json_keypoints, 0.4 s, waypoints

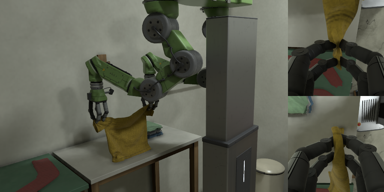R 372 -32 233, 3 0 -100, -99 11 -3, 0, tips 18 -1 144, 18 9 149, -18 7 148, -18 -7 148. L 407 287 233, 3 0 -100, -99 10 -3, 0, tips 18 9 144, 18 -5 143, -18 -3 141, -18 9 146. Base. Camera -606 999 579, 69 -70 -20, -72 -70 -4
{"right": {"points": [368.1, -31.9, 352.5, 382.1, -33.1, 232.9, 362.3, -31.0, 232.2], "thumb": [17.7, -1.1, 143.9], "index": [18.4, 8.9, 149.4], "middle": [-18.4, 7.1, 148.1], "ring": [-18.4, -7.4, 148.2]}, "left": {"points": [403.1, 287.0, 352.8, 397.0, 287.6, 232.6, 416.9, 285.6, 233.2], "thumb": [18.3, 9.5, 144.2], "index": [18.4, -5.5, 142.5], "middle": [-18.4, -3.3, 141.5], "ring": [-18.4, 9.4, 146.1]}, "base": [0.0, 0.0, 0.000]}

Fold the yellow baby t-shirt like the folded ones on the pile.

{"right": {"points": [398.1, -34.3, 326.0, 411.9, -35.6, 206.4, 392.0, -33.6, 205.7], "thumb": [18.2, 25.1, 125.1], "index": [18.4, -40.0, 109.4], "middle": [-18.4, -40.1, 110.5], "ring": [-18.4, 40.0, 110.5]}, "left": {"points": [432.9, 286.1, 326.8, 426.8, 284.8, 206.6, 446.7, 282.8, 207.2], "thumb": [18.7, -16.7, 128.0], "index": [18.4, 27.4, 119.6], "middle": [-18.4, 27.7, 119.7], "ring": [-18.4, -29.4, 117.3]}}
